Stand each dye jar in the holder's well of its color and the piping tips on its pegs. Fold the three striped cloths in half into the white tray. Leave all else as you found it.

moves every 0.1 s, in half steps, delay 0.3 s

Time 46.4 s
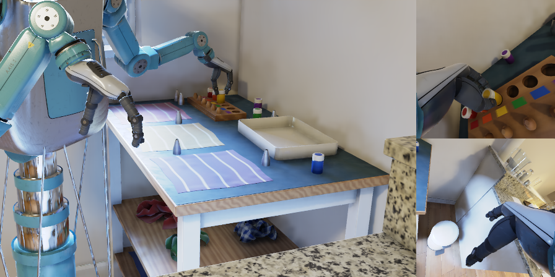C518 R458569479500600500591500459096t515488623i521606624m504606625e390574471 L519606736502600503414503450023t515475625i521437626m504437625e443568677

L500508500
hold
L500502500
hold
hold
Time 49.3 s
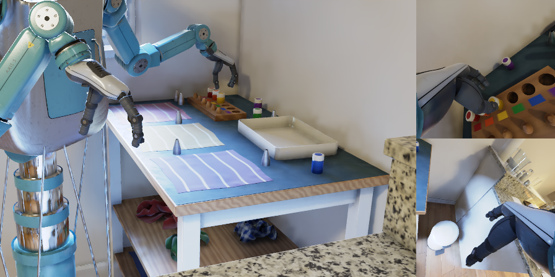C518 R458569479500600500591500459096t515488623i521606624m504606625e390574471 L523598730502600502414502449045t515483625i521423625m504423626e444568677

L546500425498494499500
L546500425498494499500t500501500i500499500
L546500425499496502500
L546500425499496502500t500502500i500499500m500499500
L546502425497494501500
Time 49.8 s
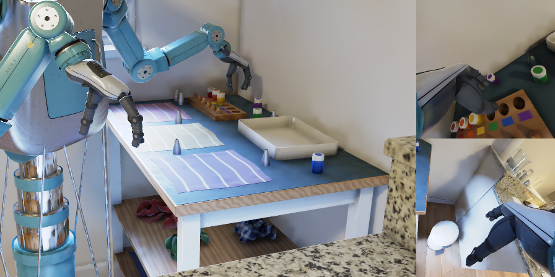C518 R458569479500600500591500459096t515488623i521606624m504606625e390574471 L535597710501600501417502444047t515484625i521422625m504422626e450572670

L545502426497494501500t500501500
L541512436
L533526447500496500500t500498499m500501499
L518542469t500499500i500501500m500501500
L506548487t500499500
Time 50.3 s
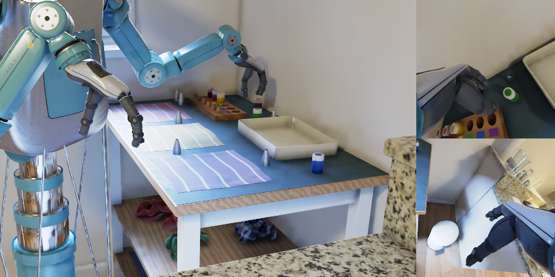C518 R458569479500600500591500459096t515488623i521606624m504606625e390574471 L546598691500600500419500441049t515485625i521422625m504421626e459573663

L499544497m500501500
L500534500
L500526500
L500518500
L499510502
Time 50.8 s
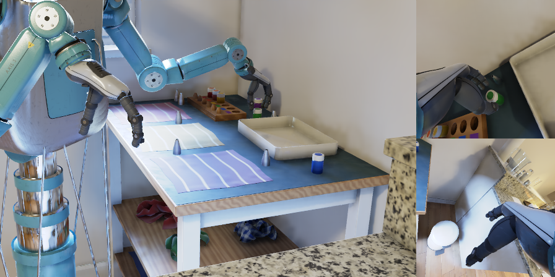C518 R458569479500600500591500459096t515488623i521606624m504606625e390574471 L549609687500600500420500440047t515484625i521422625m504423625e459576658

hold
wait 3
L502500501t500495500i500505500m500505500
hold
Lt500495500i500505500m500505500
Lt500495500i500505500m500505500
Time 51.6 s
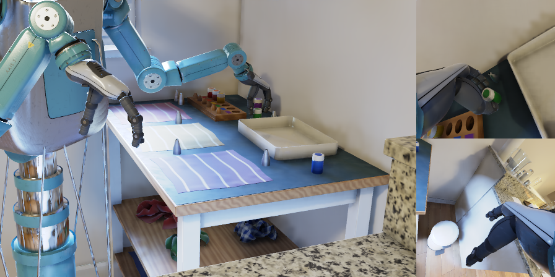C518 R458569479500600500591500459096t515488623i521606624m504606625e390574471 L549611687500600500420500440046t515484625i521423625m504423625e459576658

Lt500495500i500505500m500505500
Lt500495500i500505500m500505500
Lt500495500i500505500m500505500
Lt500495500i500505500m500505500
Lt499500500i500505500m500505500
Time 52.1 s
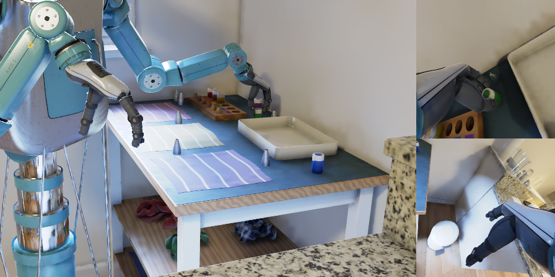C518 R458569479500600500591500459096t515488623i521606624m504606625e390574471 L549611687500600500420500440030t516476625i521431625m504431625e459576658

Lt500496499i500501500m500500499
Lt500491498i500503499m500500499
L500498500t501486496i499504498m500501499
L500492500t501488497i499505498m500503499
L500480500t500492498m500504499
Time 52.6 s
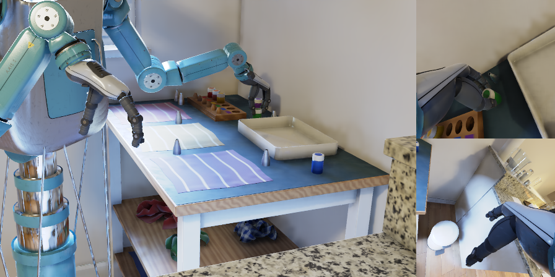C518 R458569479500600500591500459096t515488623i521606624m504606625e390574471 L549611687500600500420500440025t515475625i521435626m504435625e459576658

L500468500
L498458503i500506499
L495446511
L483450525499502502500
L470464545500506500500
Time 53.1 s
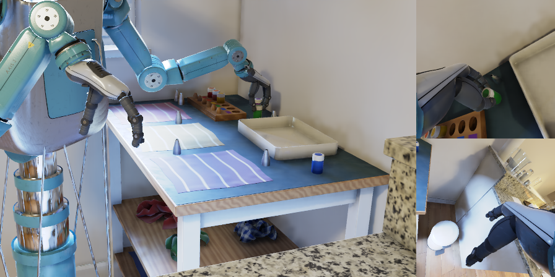C518 R458569479500600500591500459096t515488623i521606624m504606625e390574471 L549606687500600500420500440023t515472624i521434625m504434625e460575659

L459484561500506500500
L454494568500506500500
L451498569500506500500t500491498
L450498570500506500500t501490498i500507498m500504499
L452500571500506500500t501489498m500505499
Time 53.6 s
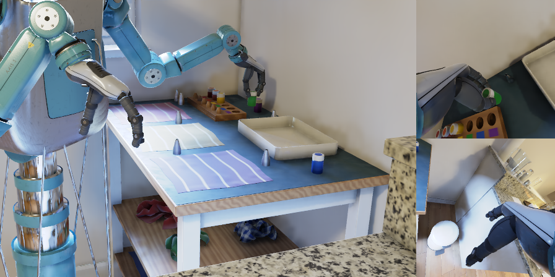C518 R458569479500600500591500459096t515488623i521606624m504606625e390574471 L542597697500600500418500442023t515472624i521435626m504434625e455573666

L452500571500506500500
L454504565499506502500
L458508559502506501500
L469518546502504501500
L480528530500502500500
